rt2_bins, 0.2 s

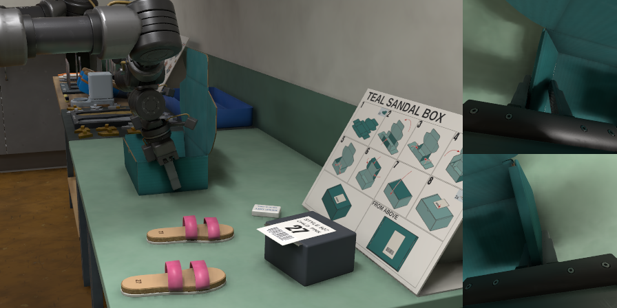R 552 -46 24, 30 -3 -95, -11 -99 0, 9. L 587 180 51, 34 -3 -94, -10 -99 0, 32. Base. Camera 151 -1279 463, 39 88 -27, 91 -40 1

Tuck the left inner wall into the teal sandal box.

0 128 128 128 128 128 128 255 124 134 125 128 130 129 255 128 128 128
